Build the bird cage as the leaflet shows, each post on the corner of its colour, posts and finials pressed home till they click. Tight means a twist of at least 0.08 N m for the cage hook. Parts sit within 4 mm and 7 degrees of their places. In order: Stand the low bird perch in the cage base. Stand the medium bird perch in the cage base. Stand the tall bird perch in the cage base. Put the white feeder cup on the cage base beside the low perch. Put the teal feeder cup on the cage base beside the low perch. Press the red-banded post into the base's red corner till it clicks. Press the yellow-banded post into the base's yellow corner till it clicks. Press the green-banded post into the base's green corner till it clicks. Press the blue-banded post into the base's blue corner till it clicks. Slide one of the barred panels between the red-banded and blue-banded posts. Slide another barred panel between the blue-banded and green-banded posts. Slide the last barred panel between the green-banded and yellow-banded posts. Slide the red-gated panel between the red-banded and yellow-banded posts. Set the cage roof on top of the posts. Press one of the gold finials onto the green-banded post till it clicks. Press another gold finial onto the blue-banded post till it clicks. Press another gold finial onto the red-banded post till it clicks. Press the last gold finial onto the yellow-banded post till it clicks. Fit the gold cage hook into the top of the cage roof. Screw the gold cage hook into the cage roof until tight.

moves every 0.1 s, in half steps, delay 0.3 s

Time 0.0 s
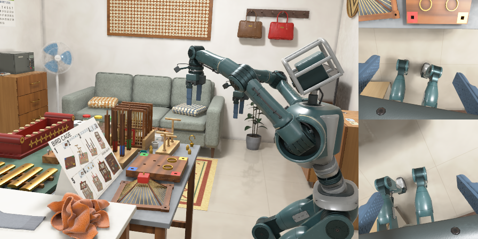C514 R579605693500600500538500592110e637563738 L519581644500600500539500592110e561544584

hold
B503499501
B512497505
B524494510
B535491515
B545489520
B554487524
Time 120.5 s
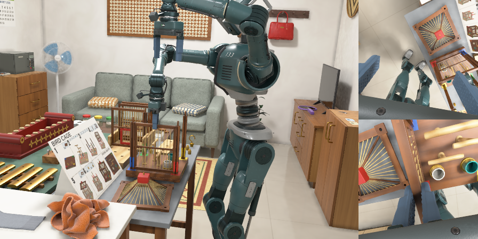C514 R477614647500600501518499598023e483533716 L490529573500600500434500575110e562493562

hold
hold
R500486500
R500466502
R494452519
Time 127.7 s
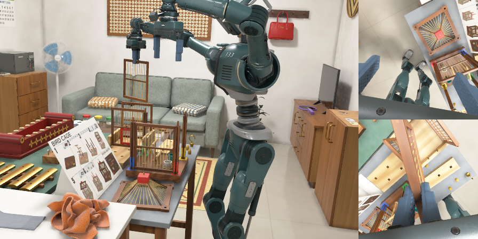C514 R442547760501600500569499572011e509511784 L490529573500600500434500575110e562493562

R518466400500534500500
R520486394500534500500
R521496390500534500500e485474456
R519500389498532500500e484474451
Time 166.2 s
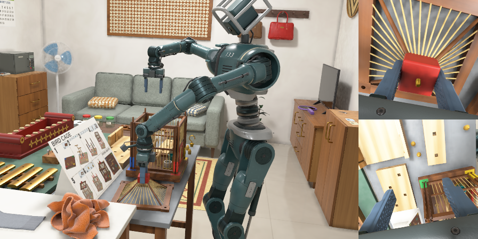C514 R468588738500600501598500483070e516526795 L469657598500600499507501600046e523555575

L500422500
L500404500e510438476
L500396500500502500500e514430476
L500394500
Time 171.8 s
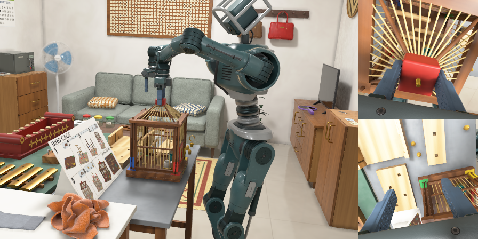C514 R468588738500600501598500483053e516526795 L481590671499600500517500598061e513513607

hold
R500506500500498500500 L500492500
R500520498500492500500 L500474500
R500538498500484500500 L500454498
R501558496500476500500 L501440494500498500500
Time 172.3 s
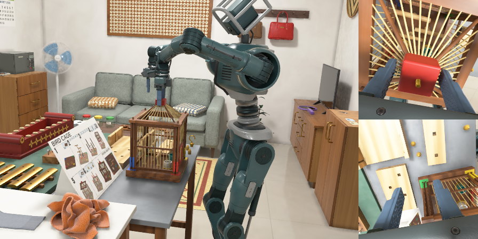C514 R468588738500600501598500483044e516526795 L481590671499600500517500598064e513512607

R501574494500470500500 L507438479500492500500e521462480
R503584495500464500500 L513450443498480500500e531460452
R501588494500462500500e481530492 L519466414498472500500e539468427
R502588492500462500500 L525476397500466500500e546478412
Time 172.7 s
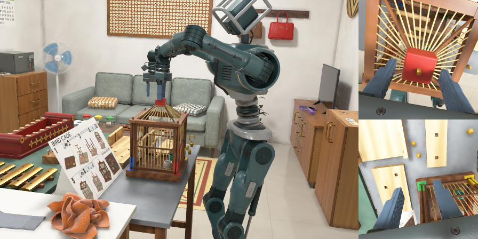C514 R468597738500600501600500496044e514528794 L481580670499600500516500599064e516507604

R502588492498464500500 L526480393500464498500e553482409
R503588495498464500500 L527484391500464498500e559488413
R503590495500462502500e479540483 L527490391500464500500e564494416
R503590495500462502500 L527494389500464500500e567502419
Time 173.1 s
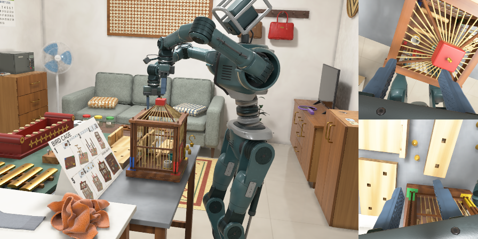C514 R469619736500600501596499527044e509534791 L487572649499600500492500600064e525501587

R501588494500464500500 L527496389498464500500e568508425
R501588494500464500500 L526498391498464498500e571512430
R501588494500462500500 L525500389500464498500e574518435
R503582495500466502500e488550479 L525500389500464500500e577522439
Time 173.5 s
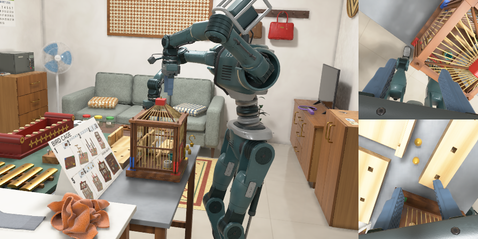C514 R469638735500600501586499552044e504542787 L493570626499600500466500594064e540501569

R501568496500472502500e493548484 L526500391498464500500e576526445
R502552500500478500500 L526500391498464500500e576532452
R498532500500486500500 L524500393498464500500e570548454
R500514498 L523500399500466500500e564552461
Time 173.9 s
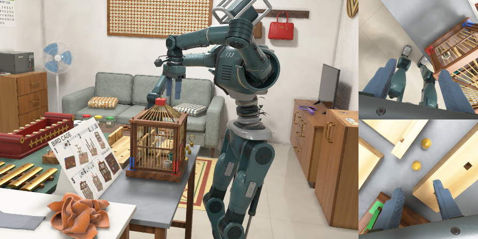C514 R470654734500600501572499570044e500551781 L498570606499600501445499583064e556506556

R500504500 L522500411500470498500
L517500434498478500500
L509500459498486500500
L502500482
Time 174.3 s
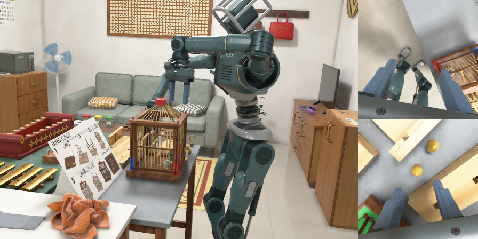C514 R470660734500600501565499576044e499554779 L503571584500600501425499567064e571516548

L499500494
hold
hold
R495516505500498500500
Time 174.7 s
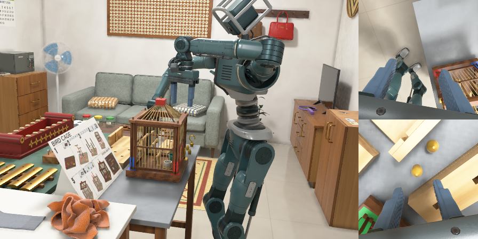C514 R470660734500600501566499575044e499554779 L505571576500600501420500560064e574518546

R490534508
R492546508
R492548506498500502500
R495546503
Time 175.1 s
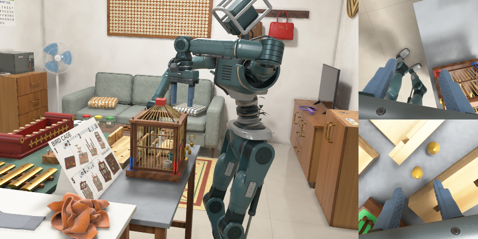C514 R469663735501600501565499576044e499555778 L505571576500600500420500560064e574518546

R498536502
R500520500
hold
R500500500
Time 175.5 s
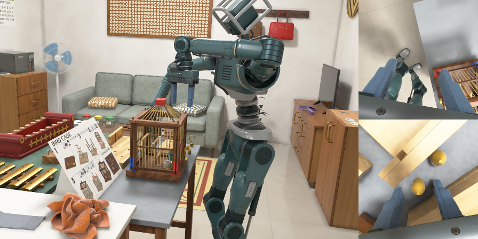C514 R468672736500600501565499576044e498561775 L505571576500600500420500560064e574518546

hold
R500500500500500500460
R500500500500500500460
R500500500500500500460
R500500500500500500465
hold
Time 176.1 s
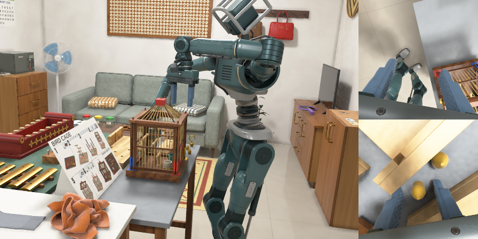C514 R468673736500600500565500576035e498562774 L505571576500600500420500560064e574518546

hold
R500498500
R500482500
R498462498
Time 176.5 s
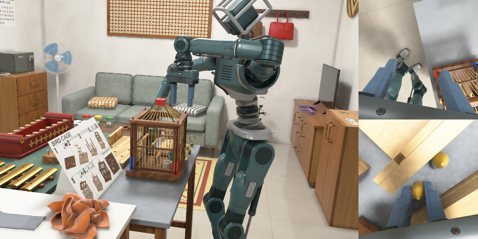C514 R468673736500600500565500576019e498562774 L505571576500600500420500560064e574518546

R497436493
R498416489
R497402487e506444526
R497398487
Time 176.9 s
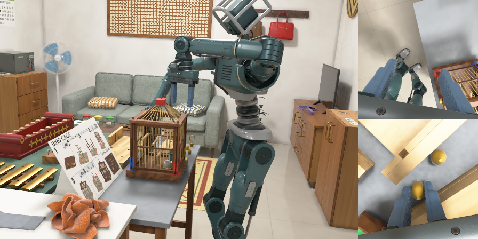C514 R468666735500600500565500576019e499557777 L505571576500600500420500560064e574518546

R497394485
R499394485
R497394485
R497392485
